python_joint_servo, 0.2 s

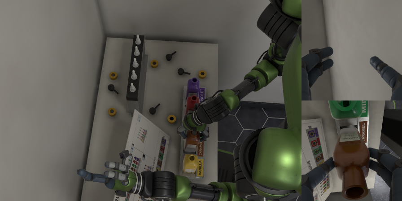R joints -56 -28 129 -22 -69 -131, 247 -11 189, -7 13 -99, -98 -21 4, 49, tips 0 -33 144, 12 33 147, -12 33 146. L joints 15 -18 142 0 -12 1, 462 323 692, 45 12 88, 85 23 -47, 63, tips 0 41 146, 12 -40 147, -12 -40 146. Torso joints 793. Base. Camera 263 470 1548, 13 -39 -91, -96 -29 -1
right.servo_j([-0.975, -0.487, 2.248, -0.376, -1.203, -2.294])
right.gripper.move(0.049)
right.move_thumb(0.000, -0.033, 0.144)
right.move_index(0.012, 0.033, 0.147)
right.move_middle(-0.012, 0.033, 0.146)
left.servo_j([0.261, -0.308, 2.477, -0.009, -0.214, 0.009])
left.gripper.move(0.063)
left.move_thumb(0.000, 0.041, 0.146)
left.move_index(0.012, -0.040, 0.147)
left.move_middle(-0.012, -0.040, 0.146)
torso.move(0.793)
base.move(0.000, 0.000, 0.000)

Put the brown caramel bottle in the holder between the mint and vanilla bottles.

right.servo_j([-0.974, -0.490, 2.242, -0.377, -1.192, -2.289])
right.gripper.move(0.034)
right.move_thumb(0.000, -0.007, 0.136)
right.move_index(0.012, 0.011, 0.141)
right.move_middle(-0.012, 0.012, 0.142)
left.servo_j([0.261, -0.309, 2.477, -0.009, -0.212, 0.009])
left.move_middle(-0.012, -0.039, 0.146)
